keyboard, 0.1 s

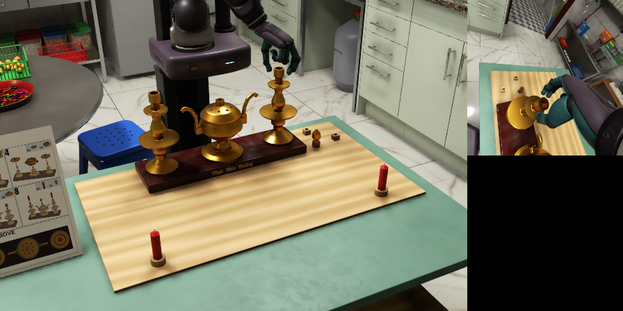R 111 549 1420, 0 100 0, 96 0 -29, 41, tips 15 20 124, 23 75 125, 7 77 125, -10 41 66, -21 39 59. Base. Camera 809, -1 50 86, 100 3 0

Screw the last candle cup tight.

> x7
